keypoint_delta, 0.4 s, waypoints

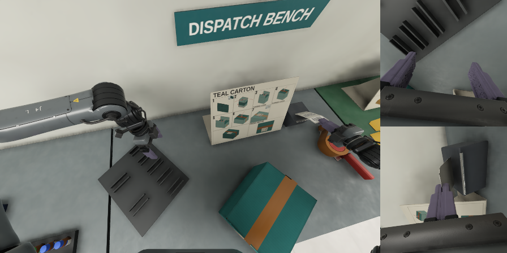R 639 546 291, -22 37 90, 8 93 -36, 0. L -150 548 171, 23 95 -20, 7 19 98, 94. Base. Head 0 64. Camera 687, 0 90 44, 100 0 0

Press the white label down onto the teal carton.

R499469500499498500500507496 L497481473430516441467465458 B500500500 E499500
